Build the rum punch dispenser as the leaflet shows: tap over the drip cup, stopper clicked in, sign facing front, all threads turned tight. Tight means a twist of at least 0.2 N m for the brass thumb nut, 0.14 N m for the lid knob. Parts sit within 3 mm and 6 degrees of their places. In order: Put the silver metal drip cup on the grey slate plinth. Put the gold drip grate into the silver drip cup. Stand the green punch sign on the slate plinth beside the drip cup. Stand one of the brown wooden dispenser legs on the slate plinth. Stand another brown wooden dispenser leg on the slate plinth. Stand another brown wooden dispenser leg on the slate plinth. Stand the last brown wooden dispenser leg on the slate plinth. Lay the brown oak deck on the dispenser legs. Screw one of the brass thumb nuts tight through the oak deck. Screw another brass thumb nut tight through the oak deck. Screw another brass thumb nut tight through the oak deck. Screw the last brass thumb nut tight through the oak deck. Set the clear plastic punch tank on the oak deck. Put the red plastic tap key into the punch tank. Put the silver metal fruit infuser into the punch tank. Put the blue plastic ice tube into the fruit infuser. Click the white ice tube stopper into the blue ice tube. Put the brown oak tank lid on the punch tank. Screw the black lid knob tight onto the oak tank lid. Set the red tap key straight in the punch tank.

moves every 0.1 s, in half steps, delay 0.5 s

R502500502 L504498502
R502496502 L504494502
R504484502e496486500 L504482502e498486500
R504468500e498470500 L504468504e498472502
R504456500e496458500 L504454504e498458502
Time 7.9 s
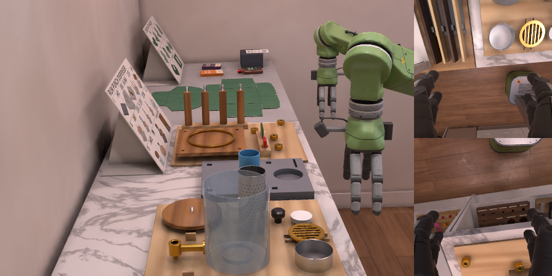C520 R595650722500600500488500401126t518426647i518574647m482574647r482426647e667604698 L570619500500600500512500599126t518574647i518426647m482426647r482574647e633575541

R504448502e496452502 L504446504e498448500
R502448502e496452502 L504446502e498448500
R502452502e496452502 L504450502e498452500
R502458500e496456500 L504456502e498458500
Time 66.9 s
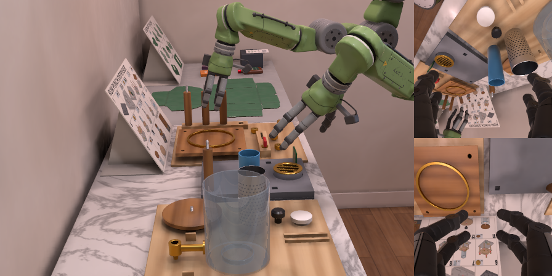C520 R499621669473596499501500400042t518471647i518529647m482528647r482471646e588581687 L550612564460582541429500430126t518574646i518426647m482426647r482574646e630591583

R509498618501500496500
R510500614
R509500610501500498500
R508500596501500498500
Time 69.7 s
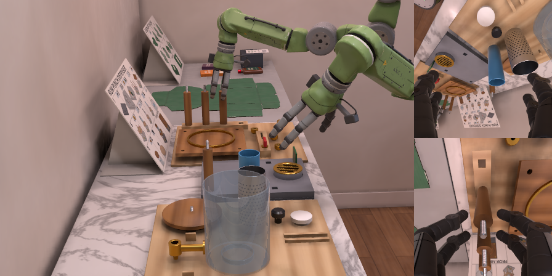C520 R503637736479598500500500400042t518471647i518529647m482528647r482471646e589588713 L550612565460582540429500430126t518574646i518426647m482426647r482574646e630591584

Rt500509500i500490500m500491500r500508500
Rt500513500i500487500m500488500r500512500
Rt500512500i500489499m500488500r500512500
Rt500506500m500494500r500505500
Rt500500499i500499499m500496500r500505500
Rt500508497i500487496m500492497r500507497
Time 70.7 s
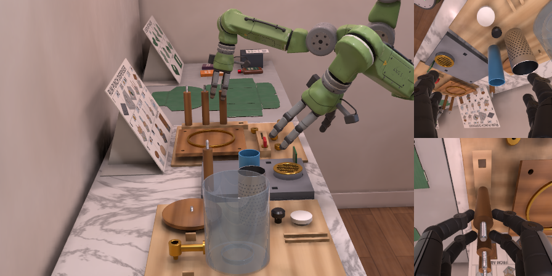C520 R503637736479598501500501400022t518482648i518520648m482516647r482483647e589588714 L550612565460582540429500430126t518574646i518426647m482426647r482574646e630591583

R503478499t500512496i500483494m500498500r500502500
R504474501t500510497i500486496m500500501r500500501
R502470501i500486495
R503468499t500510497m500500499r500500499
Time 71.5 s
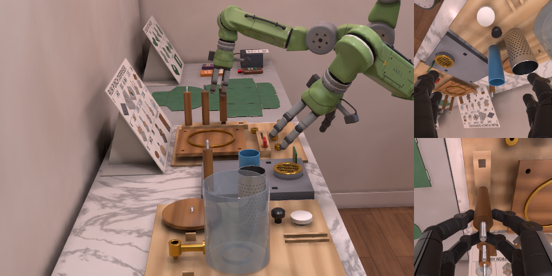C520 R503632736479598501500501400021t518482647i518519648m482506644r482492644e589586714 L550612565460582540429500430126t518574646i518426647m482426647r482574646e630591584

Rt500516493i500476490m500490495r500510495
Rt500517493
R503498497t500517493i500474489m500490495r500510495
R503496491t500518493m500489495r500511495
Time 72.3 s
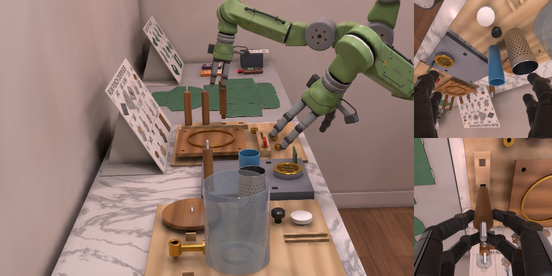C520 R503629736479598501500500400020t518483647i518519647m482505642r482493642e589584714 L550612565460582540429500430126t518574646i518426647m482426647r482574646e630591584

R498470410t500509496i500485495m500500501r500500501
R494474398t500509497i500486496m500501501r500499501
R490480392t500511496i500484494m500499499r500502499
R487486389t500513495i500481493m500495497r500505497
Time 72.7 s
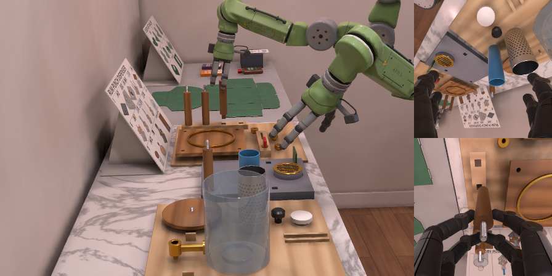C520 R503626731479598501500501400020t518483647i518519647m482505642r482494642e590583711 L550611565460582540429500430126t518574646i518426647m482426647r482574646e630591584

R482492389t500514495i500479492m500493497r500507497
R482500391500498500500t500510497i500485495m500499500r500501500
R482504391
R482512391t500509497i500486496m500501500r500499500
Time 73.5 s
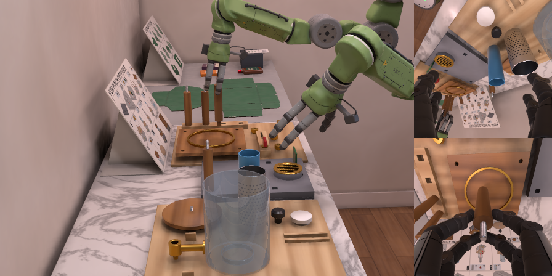C520 R498620687479598502499501400021t518482647i518519647m482506643r482493643e585578693 L550612564460582540429500430126t518574646i518426647m482426647r482574646e630591584

R491522431t500515494i500477491m500492496r500508496
R494520447t500516494m500491496r500509496
R496514458t500515494m500492497r500508497
R499510474
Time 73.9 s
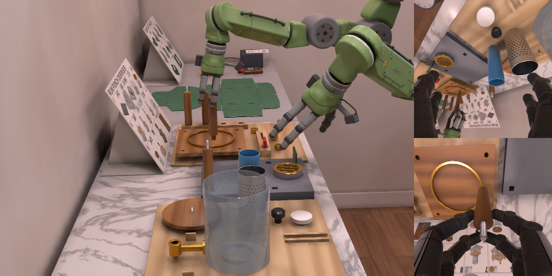C520 R494625664480598502499502400021t518482647i518519647m482506643r482492643e580576682 L550612564460582540429500430126t518574646i518426647m482426647r482574646e630591584

R501506485t500511496i500483494m500498499r500502499
Rt500507498i500489496m500503501r500497501
R502498501
hold
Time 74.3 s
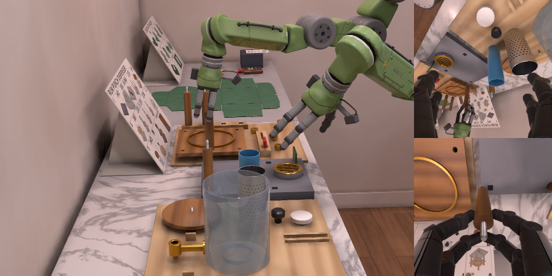C520 R491630648479598502499502400020t518483647i518519647m482505643r482493643e576575676 L550612564460582541429500430126t518574646i518426647m482426647r482574646e630591584

hold
hold
hold
R502498505
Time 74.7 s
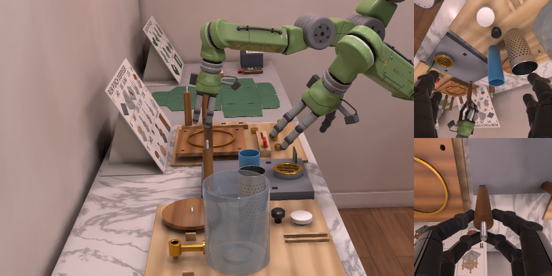C520 R491631646479598501499501400021t518482647i518519647m482507644r482492644e576575675 L550612564460582541429500430126t518574646i518426647m482426647r482574646e630591584

hold
hold
hold
R503504503
R503512503
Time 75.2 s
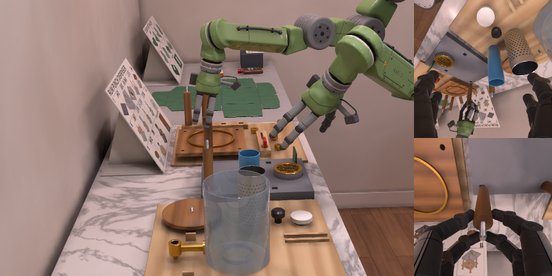C520 R491631646479598501500501400021t518482647i518519647m482508644r482491644e576575675 L550612564460582541429500430126t518574646i518426647m482426647r482574646e630591584

R501516503501498498500
R501518503
R501520503500500500500
R503522503
R504516501
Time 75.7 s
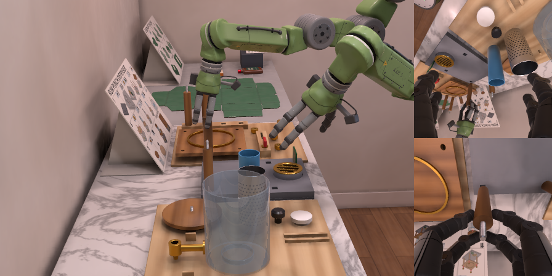C520 R491632646479598501500501400021t518482647i518519647m482508644r482491644e576575675 L550612564460582541429500430126t518574646i518426647m482426647r482574646e630591584

R504512501
hold
hold
R503500503t500507498i500490498m500499500r500501500
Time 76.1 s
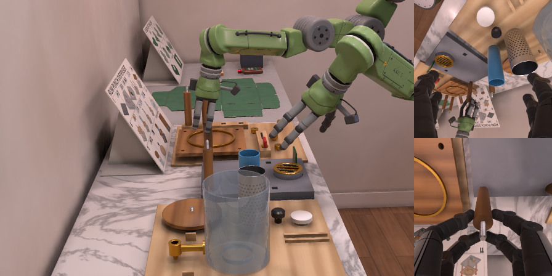C520 R491636647480598502500502400021t518482647i518519647m482508644r482491644e575577675 L550612564460582541429500430126t518574646i518426647m482426647r482574646e630591584

R501502503t500502499i500497499m500499500
R501500503t500499500i500501500m500501500r500499500
Rt500498500i500501500m500502500r500498500
Rt500498500i500502500m500503500r500497500
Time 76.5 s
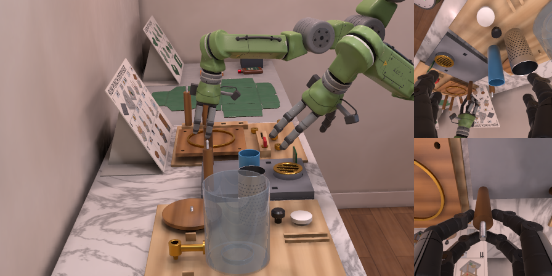C520 R491639646480598501500501400022t518482647i518520648m482507644r482491644e575578675 L550612564460582541429500430126t518574646i518426647m482426647r482574646e630591584

Rt500498500i500502500m500504500r500496500
R503492503t500495500i500505500m500509501r500492501
R503480503t500491499i500509499m500516502r500486502
R504460501i500507499m500515502r500486502
R502444501i500504499m500512501r500489501
R501440503t500499500m500506501r500494501
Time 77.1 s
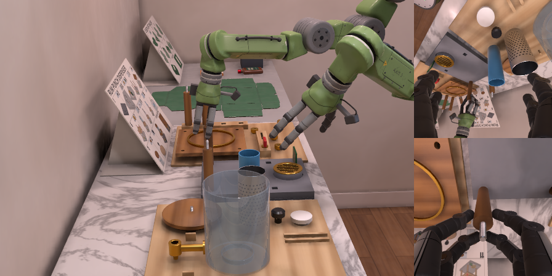C520 R491639647480598501500501400026t518480648i518521648m482509644r482489644e575578675 L550612564460582541429500430126t518574646i518426647m482426647r482574646e630591584

R502444507m500503501
R501458522
R500470542m500501500r500499500
R498484570
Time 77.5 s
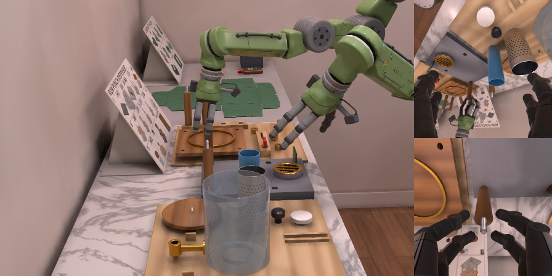C520 R491633646479598501500501400042t518471647i518529647m482524646r482476646e575574675 L550612564460582541429500430126t518574646i518426647m482426647r482574646e630591584

R497490590
R498496606
R498500612
R497502614500500500500
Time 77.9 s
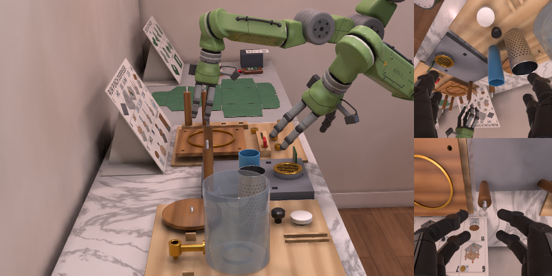C520 R490623649479598501500501400042t518471647i518529647m482528647r482472647e575571677 L550612564460582541429500430126t518574646i518426647m482426647r482574646e630591584

R497500614
R497500614
R499500614500500500500
R499498614
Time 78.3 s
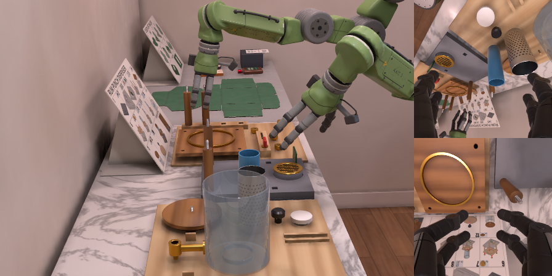C520 R490621669480598501500501400042t518471647i518529647m482529646r482471646e577573687 L550612564460582541429500430126t518574646i518426647m482426647r482574646e630591584

R500498613
R499498610499500502500
R499498604
R499496591
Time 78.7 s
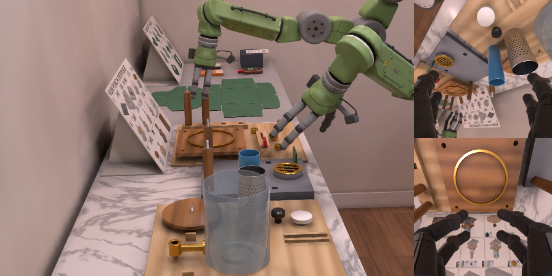C520 R489622696480598500500501400042t518471647i518529647m482529646r482471646e578574698 L550612564460582541429500430126t518574646i518426647m482426647r482574646e630591584

R500498577
R502498560
R503498546
R502498530
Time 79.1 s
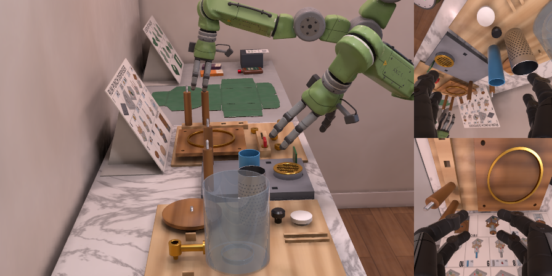C520 R488622717479598500500500400042t518471647i518529647m482529646r482471646e576574709 L550612564460582541429500430126t518574646i518426647m482426647r482574646e630591584

R501496520
hold
R504498501
R503498499500500500500
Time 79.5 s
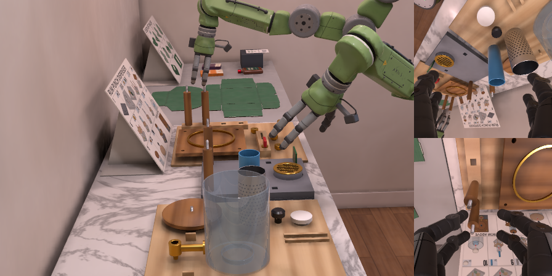C520 R488622734479598500501500400042t518471647i518529647m482529646r482471646e575572715 L550612565460582540429500430126t518574646i518426647m482426647r482574646e630591584

hold
hold
hold
hold
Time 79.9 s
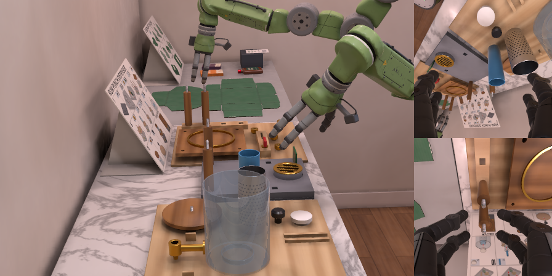C520 R487621737479598500500500400042t518471647i518529647m482529646r482471646e574572716 L550612565460582540429500430126t518574646i518426647m482426647r482574646e630591584

hold
R503498497
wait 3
R504504499
R504512499
R504528499
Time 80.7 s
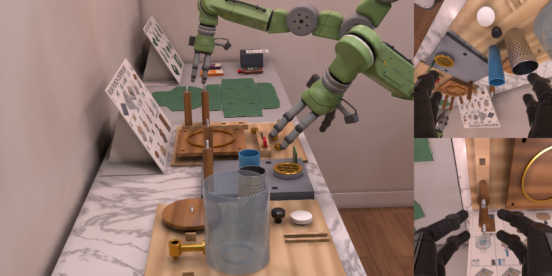C520 R487621736479598500500500400042t518471647i518529647m482529646r482471646e574572716 L550612565460582540429500430126t518574646i518426647m482426647r482574646e630591584

R504540499
R504544499
R503542499
R503538499
R504532499
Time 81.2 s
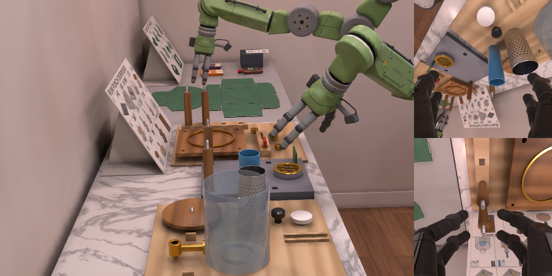C520 R488625736479598500500500400042t518471647i518529647m482529646r482471646e575574716 L550611565460582540429500430126t518574646i518426647m482426647r482574646e630591584

R504520499
R503512499
hold
hold
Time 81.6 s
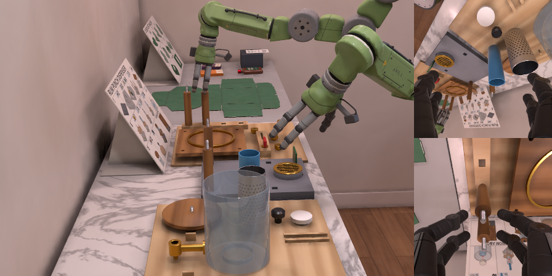C520 R488633736480598500500500400042t518471647i518529647m482529646r482471646e575578716 L550612565460582540429500430126t518574646i518426647m482426647r482574646e630591584

hold
hold
Rt500506500i500495500m500495500r500505500
Rt500512500i500489500m500489500r500511500
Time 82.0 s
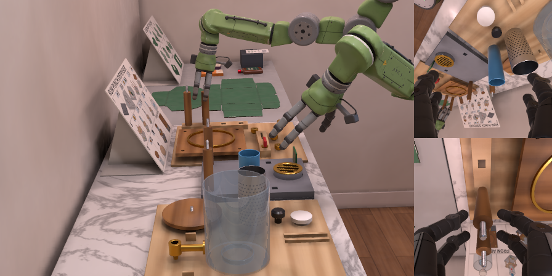C520 R488638736479598500500500400042t518471647i518529647m482529646r482471646e576580716 L550611565460582540429500430126t518574646i518426647m482426647r482574646e630591584

Rt500513500i500488500m500488500r500512500
Rt500506500i500489500m500489500r500511500
Rt500501500i500499500m500495500r500505500
Rt500505498i500495498m500497499r500503499
Rt500513495i500486494m500490495r500510495
